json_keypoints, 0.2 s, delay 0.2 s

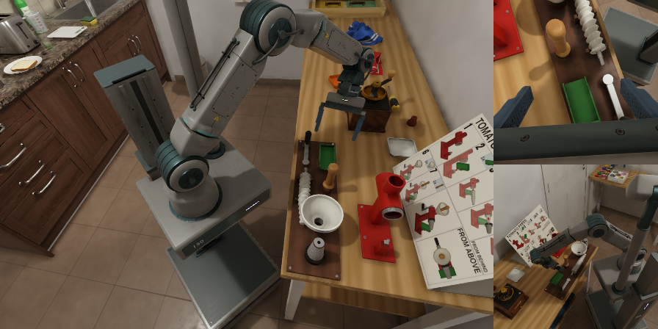R 181 479 982, 23 -46 -86, -88 -48 2, 110. Base. Camera 524 -91 1571, -55 34 -76, 60 79 -8
{"arm": {"points": [154.2, 534.4, 1085.0, 238.5, 509.8, 980.5, 124.1, 448.0, 983.7]}, "base": [0.0, 0.0, 0.000]}

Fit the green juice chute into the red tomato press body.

{"arm": {"points": [101.2, 565.5, 1094.7, 183.1, 567.6, 985.6, 83.6, 484.0, 986.7]}, "base": [-0.2, 0.0, 0.000]}
